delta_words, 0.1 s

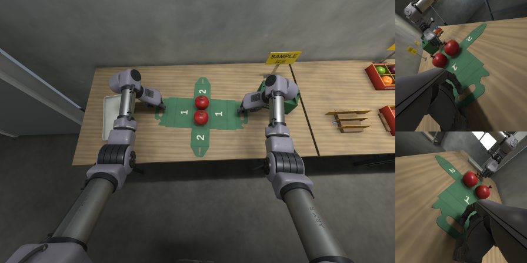R 255 724 392, 8 99 11, -100 7 6, 13, tips 15 27 108, 23 66 110, 5 44 75, -11 40 67, -27 37 60. L -216 724 416, -6 99 12, -100 -7 4, 13, tips 16 -27 108, 23 -66 110, 5 -43 74, -11 -40 66, -27 -37 60. Base. Head 3 69. Camera 744, 0 93 36, 100 0 0

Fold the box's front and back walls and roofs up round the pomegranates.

R down 2 close 1t500500500i500500500m500500500r500500499l500499499 L down 2 close 1t500501501i500500500m500500501r500500500l500501499
